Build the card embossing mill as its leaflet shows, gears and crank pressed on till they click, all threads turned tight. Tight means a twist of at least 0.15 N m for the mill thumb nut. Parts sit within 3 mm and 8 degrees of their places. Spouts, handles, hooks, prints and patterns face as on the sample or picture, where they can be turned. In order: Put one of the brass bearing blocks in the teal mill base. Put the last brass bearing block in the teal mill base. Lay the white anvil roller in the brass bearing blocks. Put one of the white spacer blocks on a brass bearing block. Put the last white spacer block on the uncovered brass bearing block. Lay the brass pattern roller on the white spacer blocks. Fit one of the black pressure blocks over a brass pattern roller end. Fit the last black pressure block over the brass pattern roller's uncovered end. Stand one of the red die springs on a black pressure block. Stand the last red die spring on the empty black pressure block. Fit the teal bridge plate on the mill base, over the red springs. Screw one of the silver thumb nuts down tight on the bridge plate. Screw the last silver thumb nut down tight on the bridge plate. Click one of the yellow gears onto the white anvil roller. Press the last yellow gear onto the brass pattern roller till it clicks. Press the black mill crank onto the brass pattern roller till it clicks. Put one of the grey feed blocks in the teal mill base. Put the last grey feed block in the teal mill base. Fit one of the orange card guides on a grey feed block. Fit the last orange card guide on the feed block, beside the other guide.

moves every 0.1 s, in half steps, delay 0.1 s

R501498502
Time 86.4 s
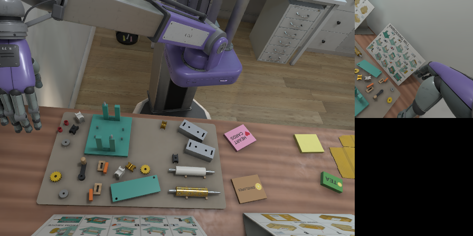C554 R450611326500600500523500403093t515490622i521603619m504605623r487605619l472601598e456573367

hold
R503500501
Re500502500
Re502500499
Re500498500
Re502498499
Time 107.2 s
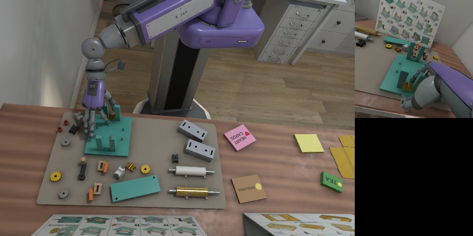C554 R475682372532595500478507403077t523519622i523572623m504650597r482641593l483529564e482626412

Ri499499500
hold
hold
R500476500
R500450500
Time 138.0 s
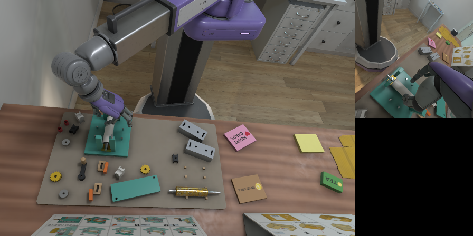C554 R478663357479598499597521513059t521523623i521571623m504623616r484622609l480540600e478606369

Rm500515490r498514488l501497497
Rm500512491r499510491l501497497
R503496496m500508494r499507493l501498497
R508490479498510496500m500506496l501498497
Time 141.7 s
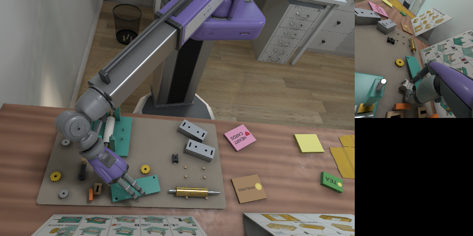C554 R490684318500600500587500451056t519536622i521563623m504650597r482641593l483529564e478628348

Rt504519493
hold
hold
R503476501
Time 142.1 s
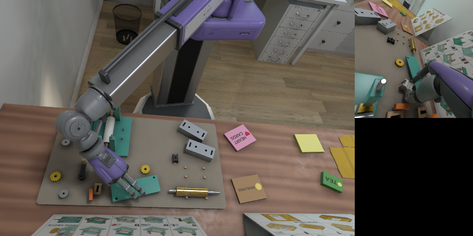C554 R490684318500600500587500451056t520536622i521563623m504650597r482641593l483529564e478628348

R503450501
R500422500
R499402503
R498388505499502498500
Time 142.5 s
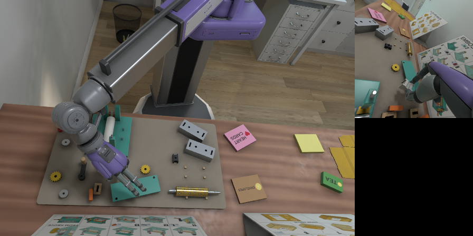C554 R490669318500600500587500452056t520536622i521563623m504650597r482641593l483529564e478615348

R496390515499508498500
R488416545504528498500
R480452578506546499500
R474480599507558497500
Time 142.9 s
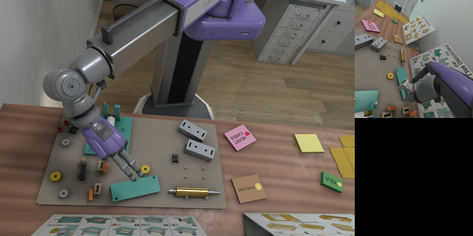C554 R487652326501600502577501437056t520536622i521563623m504650597r482641593l483529564e478601360

R471494602507560497500
R471500602507560497500
R471500602507560497500
R471498601507560497500
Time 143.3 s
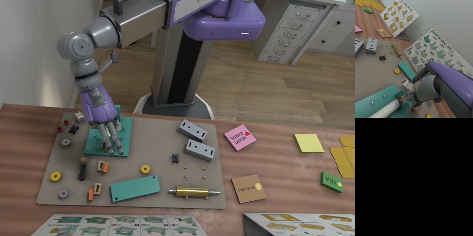C554 R482652345505600505548502412056t520536622i521563623m504650597r482641593l483529564e480600380

R471498601506560495500
R472498595505556496500
R476502585505550496500
R484510559504536498500
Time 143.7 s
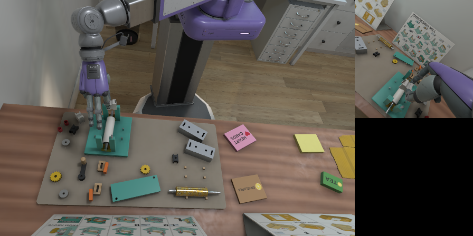C554 R476652367512599505504505400056t520536622i521563623m504650597r482641593l483529564e484600408

R491518533502520499500
R496514515
hold
R500500500
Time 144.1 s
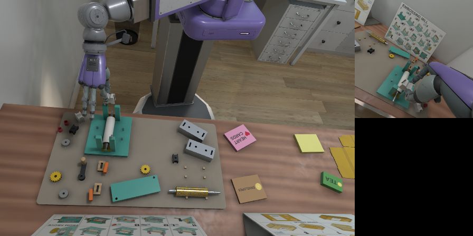C554 R474654371513599505495505400056t520536622i521563623m504650597r482641593l483529564e486602413

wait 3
R502500499
hold
hold
R502498499
hold
hold
R501502502
R500506500502498499500
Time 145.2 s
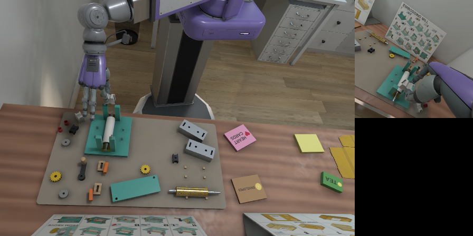C554 R475654371513599505495505400056t520536622i521563623m504650597r482641593l483529564e486602412

R502508499501496497500
R502510499501494497500
R500510500501494497500
R500510500501496497500
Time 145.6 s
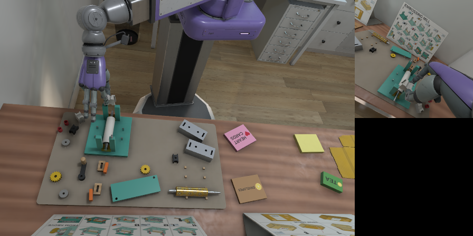C554 R475657371514599506498506400056t520536622i521563623m504650597r482641593l483529564e484604411

R502510499500496496500
R502510499500496496500
R500510500501496497500
R500508500501498502500
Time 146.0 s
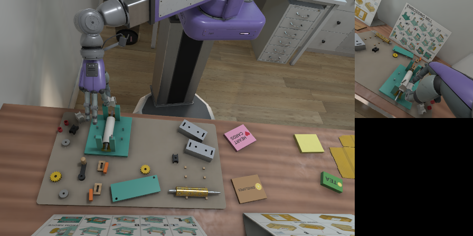C554 R475659371516598507501507400056t520536622i521563623m504650597r482641593l483529564e483605411

R502506499501500506500
R504504500501500511500
R504504500500500513500
R504504500498500514500
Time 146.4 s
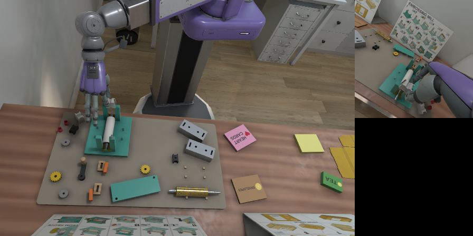C554 R475660371513599507502507400056t520536622i521563623m504650597r482641593l483529564e484606410

R506504499499500512500
R504506500
R503506501
R501504502501500502500
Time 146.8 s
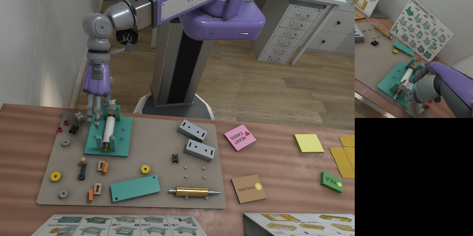C554 R475661371505600507501507400056t520536622i521563623m504650597r482641593l483529564e488607411

hold
hold
hold
R502518499
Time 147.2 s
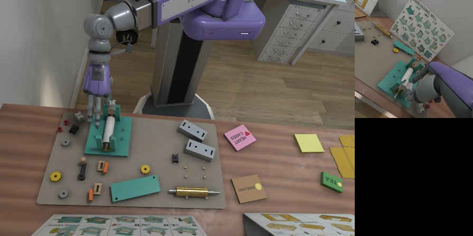C554 R475662371504600507501507400056t520536622i521563623m504650597r482641593l483529564e488607411

R502536499
R500546500
R500548500
R500540500
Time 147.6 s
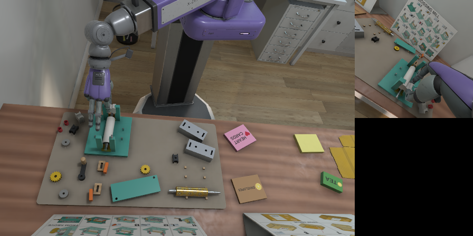C554 R475670371504600507501507400056t520536622i521563623m504650597r482641593l483529564e488614411

R503530501
R503514501
hold
R500500500
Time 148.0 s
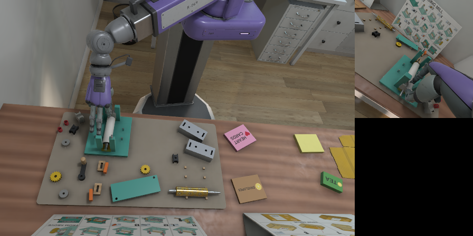C554 R475675371504600507501507400056t520536622i521563623m504650597r482641593l483529564e488618411

hold
hold
hold
Rt502489500i500508500
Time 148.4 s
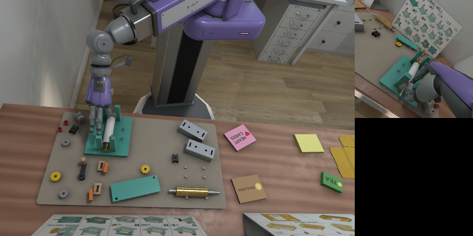C554 R475675371504600507501507400056t520536622i521563623m504650597r482641593l483529564e488618411

Rt504481500i499508500
Rt505482500i499508500
Rt501488500i500509500
Rt497496500i501503500
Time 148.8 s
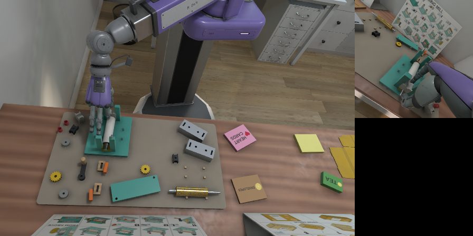C554 R475675371504600507501507400077t525519622i520572623m504650597r482641593l483529564e488618411

Rt495499500i501500500
Ri501497500
hold
hold
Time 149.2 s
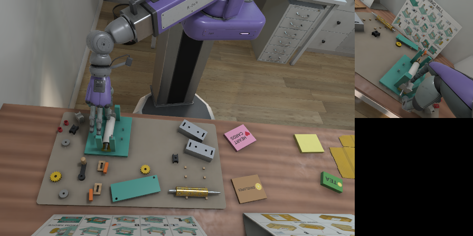C554 R475675371504600507501507400078t520518622i521572623m504650597r482641593l483529564e488618411

hold
R502476499
R500452500
R500430500
R494424501500506500500
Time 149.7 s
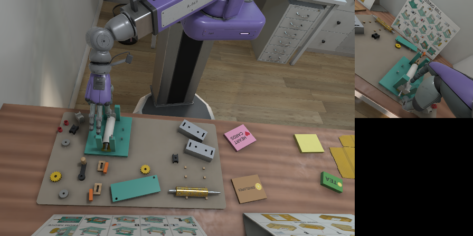C554 R475669371504600507501507400078t520518622i521571623m504650597r482641593l483529564e488611411

R472454502498526501500
R451498504497548504500
R440528504495560504500
R438538505495562504500
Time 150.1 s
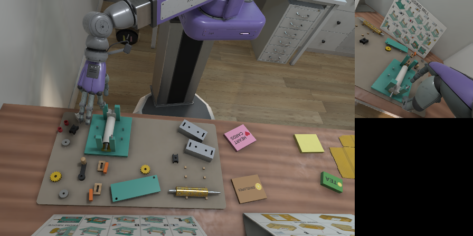C554 R469662371505600505479506403078t520518622i521571623m504650597r482641593l483529564e488608413

R438542505496562506500
R437542503497562508500
R442540503497558508500
R448540503499552507500
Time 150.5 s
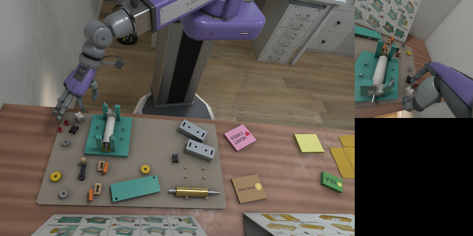C554 R457670372503600501443503418078t520518622i521571623m504650597r482641593l483529564e488614412

R465542501500536504500
R482540500500518504500
R494526501
R500510500501502502500
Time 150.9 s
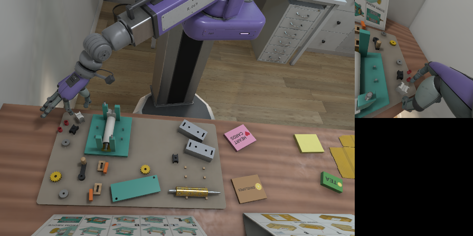C554 R449678372501600500423500436078t520518622i521571623m504650597r482641593l483529564e486622409

R500500500
hold
R501500502
R500508500
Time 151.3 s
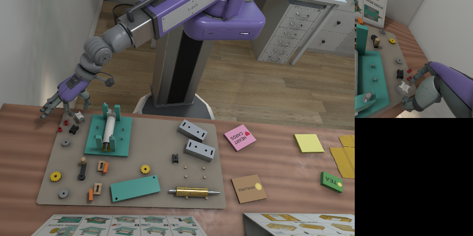C554 R449679373500600500423500436078t520518622i521571623m504650597r482641593l483529564e487623408

R500516500
R499520498500502500500
R502518499
R502510499
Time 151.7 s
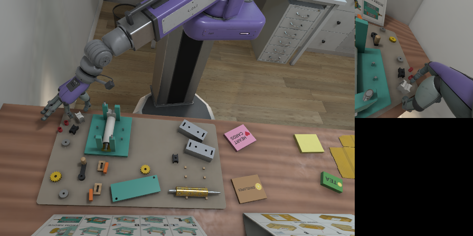C554 R449683372500600500422500437078t520518622i521571623m504650597r482641593l483529564e486626408

hold
hold
Rt501496500i500492500
Rt500512499i500489499
Rt501527497i500488499
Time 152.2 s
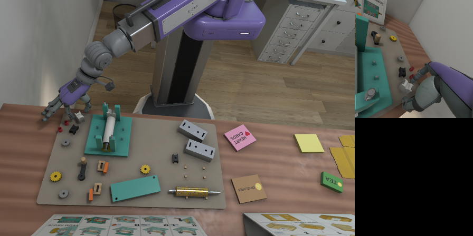C554 R449684372500600500422500437075t520518622i521565623m504650597r482641593l483529564e486626408

Ri500485496
Ri499487496
Rt501519494i499481494
Rt500519494i498482494
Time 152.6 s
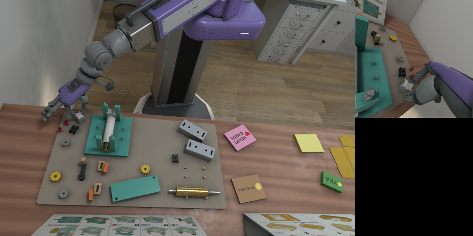C554 R449684372500600500422500437057t520533623i522561622m504650597r482641593l483529564e486626408

Ri499482493
Rt502518494i498481493
Rt503518494
Rt505519493
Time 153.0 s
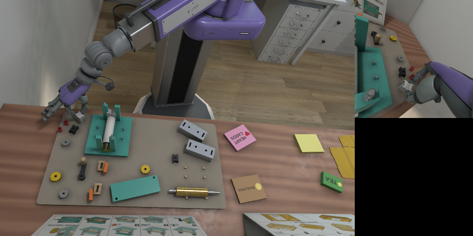C554 R449684372500600500422500437057t519534623i522561622m504650597r482641593l483529564e486626408

hold
R502498499500498500500
R505482493500494500500
R513464485499490498500
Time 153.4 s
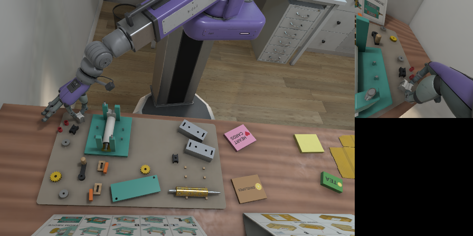C554 R449682372500600500423500436057t521533623i522561622m504650597r482641593l483529564e486625408

R529450464500476496500
R546442443500464496500
R555436429501454493500
R559434428501452493500
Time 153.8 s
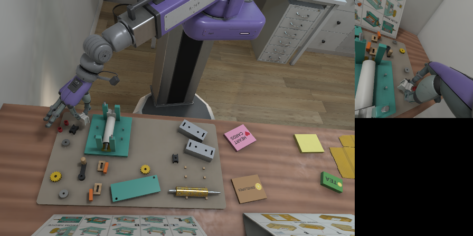C554 R457671362503600501440503420057t521533623i522561622m504650597r482641593l483529564e488615402

R559432425500452491500
R561432424500450491500
R555436429501454493500
R549444436501458493500
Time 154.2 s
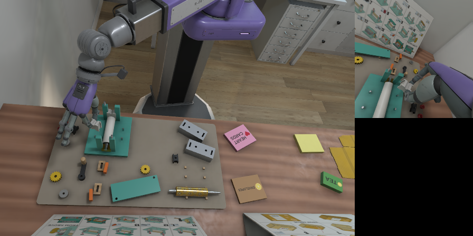C554 R468659348507600504467506406057t521533623i522561622m504650597r482641593l483529564e488607393

R537468456500470496500
R521494474500482496500
R508504489
R503502496499498498500
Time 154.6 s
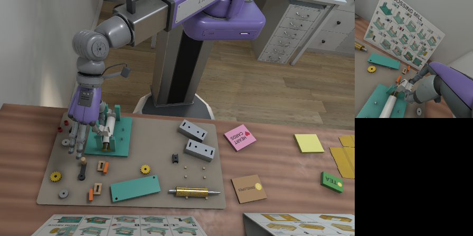C554 R474654340509599506486507401057t521533623i522561622m504650597r482641593l483529564e487601384

hold
hold
hold
R500504500499498498500
R500508500501494497500
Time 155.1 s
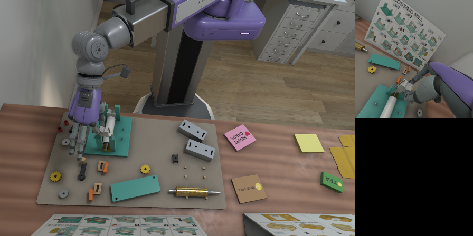C554 R475655340509599506486507401057t521533623i522561622m504650597r482641593l483529564e487602384

R500510500501492497500
R500510500501490497500
R500510500501492497500
R500510500501492497500
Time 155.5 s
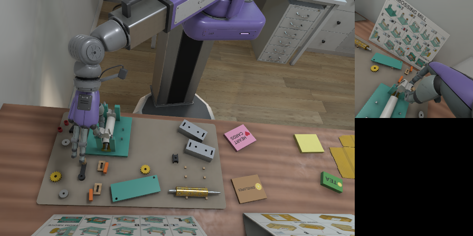C554 R475657340511599507493508401057t521533623i522561622m504650597r482641593l483529564e484604383

R500510500501492497500
R500508500499492498500
R500508500
R501508502501498502500
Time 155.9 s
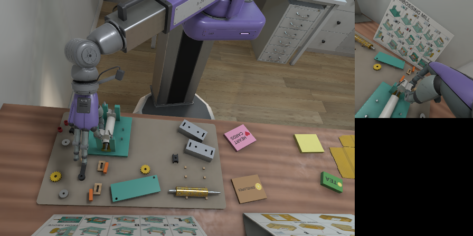C554 R474659340512599507498508400057t521533623i522561622m504650597r482641593l483529564e482605382

R501506502501500506500
R503504501499500512500
R507504501500500513500
R507504501501500515500
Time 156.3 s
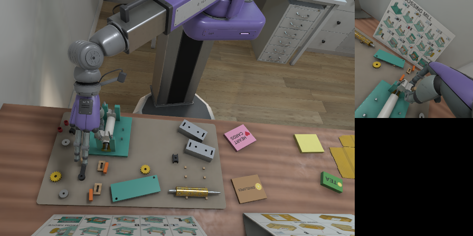C554 R475661340505600508497508400057t521533623i522561622m504650597r482641593l483529564e486606382

R507506501501500511500
R504506500
R503504501
hold
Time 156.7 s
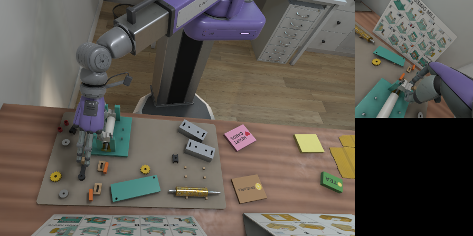C554 R475662340500600508497508400057t521533623i522561622m504650597r482641593l483529564e488607383

hold
R500498500
R500502500
R500516500
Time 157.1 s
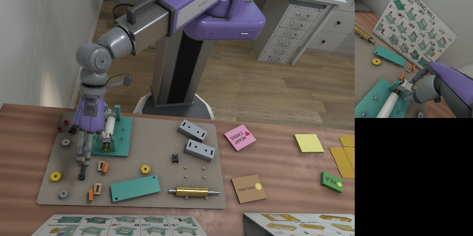C554 R475662340500600508497508400057t521533623i522561622m504650597r482641593l483529564e488607383

R501534502
R501546502
R501548502
R500540500
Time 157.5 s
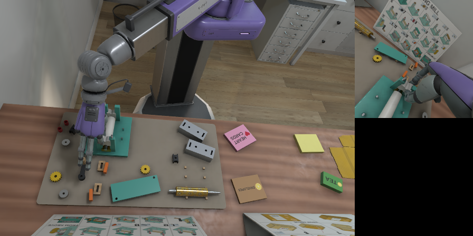C554 R475671340501600508497508400057t521533623i522561622m504650597r482641593l483529564e488614382

R503530501
R502516499
R501504502
hold
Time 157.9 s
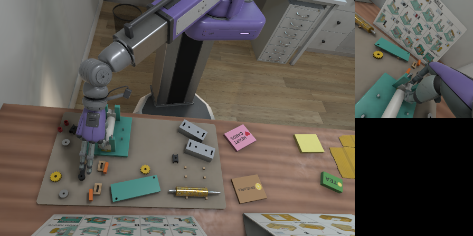C554 R475675340501600508497508400057t521534623i522561622m504650597r482641593l483529564e488618382

hold
Rt502502498i500499499
Rt503482499i500508500
Rt504482499i499508500
Ri498508500
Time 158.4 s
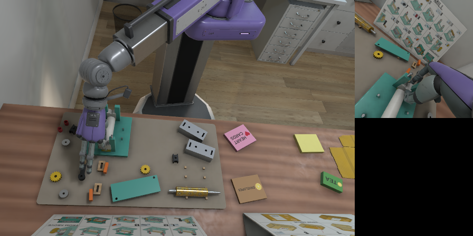C554 R475675340501600508497508400065t523527622i522564622m504650597r482641593l483529564e488618382

Rt498493500i499507500
Rt496498500i500503500
Rt495500500i501500501
Rt497500500
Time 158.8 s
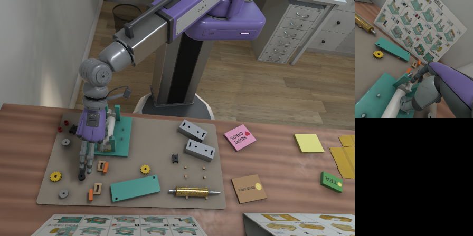C554 R475675340501600508497508400080t521516622i521572622m504650597r482641593l483529564e488618382

hold
Ri500499500
hold
hold
R502474499t496494500i500506500m500452526r505463526l498508527
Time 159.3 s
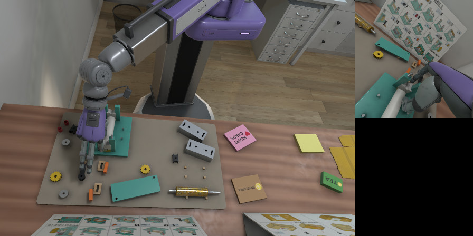C554 R475675340501600508497508400079t519516622i521570623m504650597r482641593l483529564e488618382

R502448499t496498500m500448526r505455527l492533543
R504426498t496502500m500451519r505457521l489549539
R513420496498500501500t498505500m500477503r502475506
R549442481498498501500m500489500r501486501
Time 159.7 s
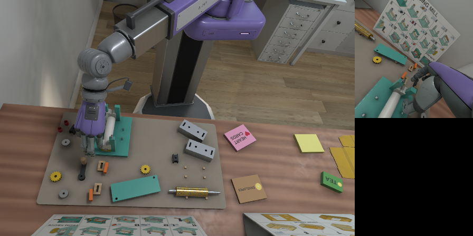C554 R476662339500600508497508400055t515516622i521576623m504597623r487595619l473571608e489607382

R588478467498498501500m500491500r500489500
R612502455497496499500t500502499m500490500r500489500
R617510453496496500500t500498499m500489500r500489500
R615514454496496500500t500499500m500489500r500496500
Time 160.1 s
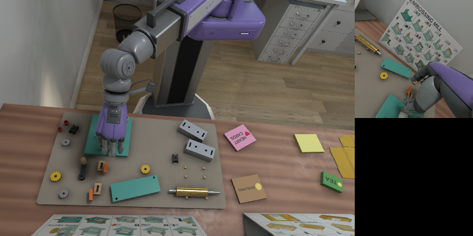C554 R494660332500600506499506400048t515518622i521576623m504587623r488583620l472578607e501605379

R615514454496496500500t500499500m500495500r500495500
R615514454496496497500t500501500m500495500
R615512454496496497500t500499500m500500501
R613514455495496498500t501508499i499494500m500497500
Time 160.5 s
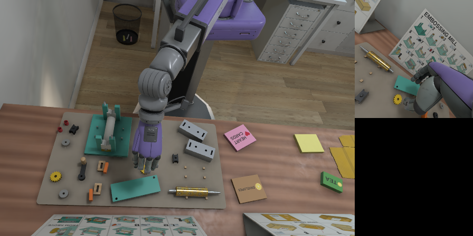C554 R520663321500600504502504400044t515518622i521576623m504578623r488577620l472578607e525609370

R618514455t500499500i499500500m500499500
R616514455496496500500t500504500i500498500m500497500
R608518457496496500500t500498501i500503500m500499500
R584542467t500499500
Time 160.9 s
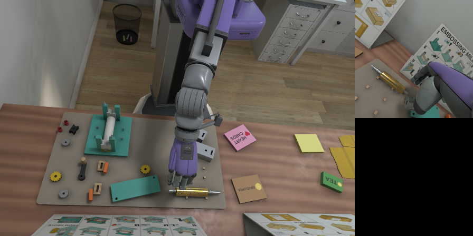C554 R544667311499600501504501400040t515520622i521574623m504576623r488577620l472578607e544612363

R554566479
R524568491
R508552498
R501526502497498499500
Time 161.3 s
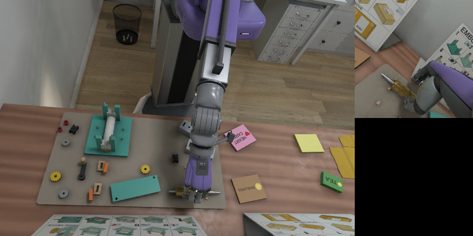C554 R552679308499600501505501400042t515519622i521576623m504576623r488577620l472578607e550623360

R499508503
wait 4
R498498501
hold
hold
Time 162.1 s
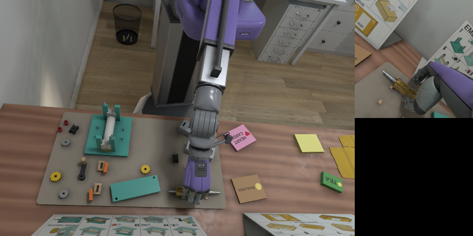C554 R551680308500600500505500400042t515519622i521576623m504576623r488577620l472578607e550624360

hold
R496512502
R496526502
R496530502
R498524501
